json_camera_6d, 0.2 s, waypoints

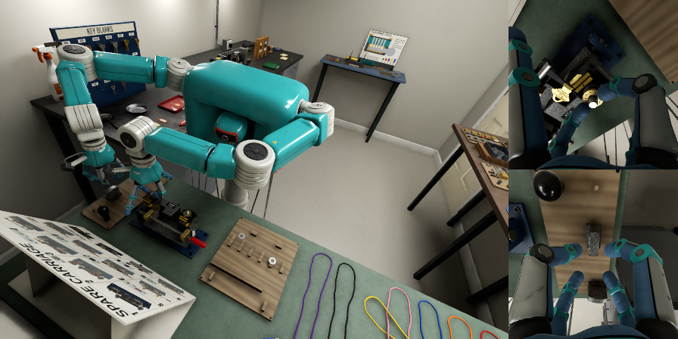R -472 27 739, -13 76 64, -35 -64 69, 38, tips 0 -25 123, 26 0 123, 0 26 123, -25 0 123. L -313 74 697, -14 76 63, -89 -37 25, 16, tips 0 15 110, 86 0 117, 0 -15 111, -87 0 116. Base. Camera 661, 14 -76 -64
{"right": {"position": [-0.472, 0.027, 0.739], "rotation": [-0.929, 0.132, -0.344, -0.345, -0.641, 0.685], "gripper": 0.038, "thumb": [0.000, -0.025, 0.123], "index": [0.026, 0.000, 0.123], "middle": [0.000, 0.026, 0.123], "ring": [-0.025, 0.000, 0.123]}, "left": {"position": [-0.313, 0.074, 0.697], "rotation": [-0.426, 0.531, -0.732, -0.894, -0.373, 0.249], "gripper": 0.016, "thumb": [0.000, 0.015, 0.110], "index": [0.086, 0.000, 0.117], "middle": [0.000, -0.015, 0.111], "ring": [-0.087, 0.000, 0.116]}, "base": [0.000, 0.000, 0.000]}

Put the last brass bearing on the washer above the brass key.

{"right": {"position": [-0.472, 0.026, 0.739], "rotation": [-0.929, 0.132, -0.344, -0.345, -0.641, 0.686], "gripper": 0.038, "thumb": [0.000, -0.026, 0.124], "index": [0.026, 0.000, 0.123], "middle": [0.000, 0.026, 0.123], "ring": [-0.026, 0.000, 0.123]}, "left": {"position": [-0.314, 0.078, 0.699], "rotation": [-0.425, 0.531, -0.733, -0.894, -0.372, 0.249], "gripper": 0.002, "thumb": [0.000, 0.013, 0.109], "index": [0.088, 0.000, 0.116], "middle": [0.000, -0.010, 0.107], "ring": [-0.088, 0.000, 0.115]}, "base": [0.000, 0.000, 0.000]}
